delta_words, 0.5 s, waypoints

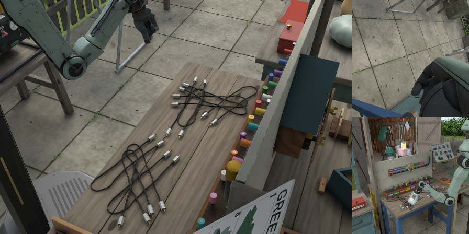R -107 842 1386, 35 90 -27, 5 27 96, 21, tips 22 28 128, 23 84 130, 8 52 90, -13 48 80. Base. Camera 980, 0 68 74, 100 0 0

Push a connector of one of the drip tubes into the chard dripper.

R right 0 open 1t500500500i500500500m500499500r499500500 B566494385
